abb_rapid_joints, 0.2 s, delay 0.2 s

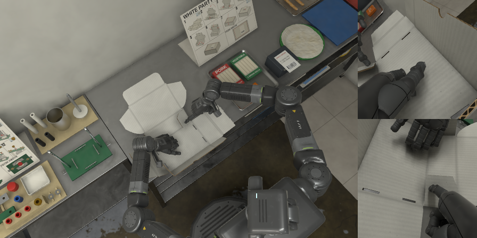R joints 79 35 -91 73 92 -63 -32, 532 -177 870, -12 -29 -95, 36 88 -31, 61, tips 15 16 107, 21 140 100, 6 44 75, -10 40 66, -21 39 60. L joints 57 22 -61 70 79 -74 -57, 507 81 827, 2 15 -99, 5 99 15, 0, tips 65 -95 80, 23 -81 105, 4 -85 111, -13 -78 106, -32 -69 91. Torso joints 327. Base. Camera 52 235 2261, 36 -20 -91, -58 -81 -5
T_ROB_R: MoveAbsJ [78.6,34.5,-90.9,73.2,92.4,-63.1,-31.5], vmax, fine, tool0;
T_ROB_R: g_MoveTo 61.3;
T_ROB_R: Set_thumb [15.5,15.8,106.9];
T_ROB_R: Set_index [20.9,140.4,100.3];
T_ROB_R: Set_middle [6.3,43.7,74.5];
T_ROB_R: Set_ring [-9.9,40.2,66.1];
T_ROB_R: Set_little [-21.4,39.2,60.0];
T_ROB_L: MoveAbsJ [57.0,22.3,-61.3,69.6,79.3,-74.3,-57.5], vmax, fine, tool0;
T_ROB_L: g_MoveTo 0.0;
T_ROB_L: Set_thumb [64.6,-95.3,80.1];
T_ROB_L: Set_index [22.7,-80.6,104.8];
T_ROB_L: Set_middle [4.2,-84.8,110.9];
T_ROB_L: Set_ring [-13.3,-78.4,105.9];
T_ROB_L: Set_little [-31.9,-68.8,91.4];
Set_torso [326.6];
Set_base [0.0,0.0,0.0];

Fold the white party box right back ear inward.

T_ROB_R: MoveAbsJ [79.6,39.7,-89.6,77.1,93.1,-65.1,-32.8], vmax, fine, tool0;
T_ROB_R: g_MoveTo 61.2;
T_ROB_R: Set_thumb [15.5,15.3,106.5];
T_ROB_R: Set_index [29.5,140.9,98.8];
T_ROB_R: Set_middle [6.3,43.7,74.8];
T_ROB_R: Set_ring [-9.9,40.3,66.5];
T_ROB_R: Set_little [-21.0,38.4,60.0];
T_ROB_L: MoveAbsJ [57.1,21.7,-62.2,68.6,78.5,-74.6,-57.2], vmax, fine, tool0;
T_ROB_L: Set_thumb [64.6,-95.7,79.4];
T_ROB_L: Set_index [22.6,-80.5,104.7];
T_ROB_L: Set_middle [4.2,-94.8,115.9];
T_ROB_L: Set_ring [-13.3,-78.3,105.8];
T_ROB_L: Set_little [-32.0,-68.7,91.3];
Set_base [0.0,-0.1,0.0];
